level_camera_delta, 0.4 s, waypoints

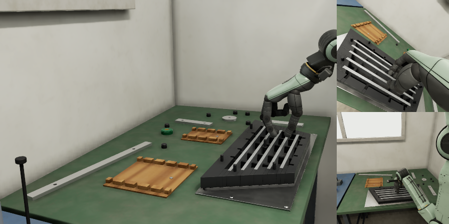R 299 329 1026, 0 100 0, -89 1 46, 16, tips 19 39 148, 31 74 150, 8 73 150, -14 49 79. Base. Camera 417, -1 25 97, 100 4 0

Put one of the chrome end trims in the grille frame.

R500496500500500500503t500494502i500509502m500495496r500500500
